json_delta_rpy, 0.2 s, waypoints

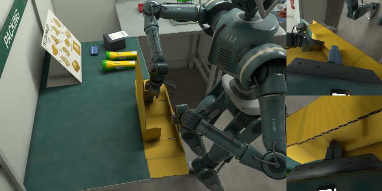R 399 -82 817, 22 -5 -98, 23 97 0, 2. L 318 107 881, 3 -74 -67, -3 67 -75, 0. Base. Camera 603 864 1737, -13 -73 -67, -98 18 -1

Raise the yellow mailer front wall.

{"right": {"position": {"x": -2.6, "y": -1.3, "z": -16.9}, "rotation": {"roll": 0.2, "pitch": 1.2, "yaw": -0.4}, "grip": 0.00}, "left": {"position": {"x": -17.6, "y": 14.1, "z": -2.0}, "rotation": {"roll": -5.6, "pitch": 0.1, "yaw": 4.8}}, "base": {"forward": 0.0, "left": 0.1, "turn_left": 0.0}}
